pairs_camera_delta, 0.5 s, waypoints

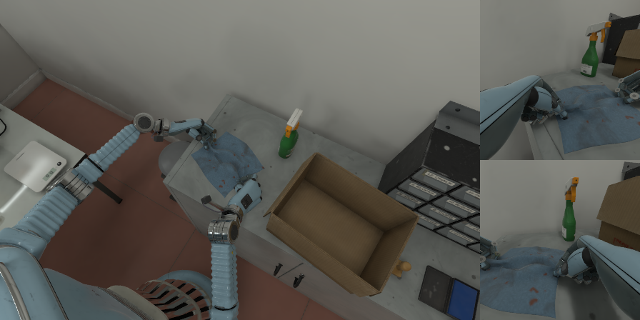R 5 74 981, -37 -12 92, 79 -56 24, 0, tips 19 82 125, 18 97 125, 6 67 80, -9 61 65, -20 61 56. L -117 -58 1049, 40 79 47, -80 54 -24, 0, tips 19 -77 126, 19 -94 125, 7 -69 77, -9 -62 65, -21 -61 56. Camera 927, -2 -44 -90

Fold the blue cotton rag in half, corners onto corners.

R: position x=+2 y=+0 z=+2 rotation rx=-0.3 ry=+0.2 rz=+0.0 thumb thumb_x=-3 thumb_y=-6 thumb_z=+2 index index_x=-1 index_y=+2 index_z=+3 middle middle_x=+1 middle_y=+1 middle_z=+0 ring ring_x=-1 ring_y=+1 ring_z=+5 little little_x=+0 little_y=+0 little_z=+7 | L: position x=+1 y=+1 z=+2 rotation rx=+0.0 ry=-0.1 rz=+0.0 thumb thumb_x=-2 thumb_y=-6 thumb_z=-3 index index_x=+0 index_y=+3 index_z=+0 middle middle_x=+0 middle_y=+1 middle_z=-5 ring ring_x=-1 ring_y=+0 ring_z=-5 little little_x=+0 little_y=-1 little_z=-5
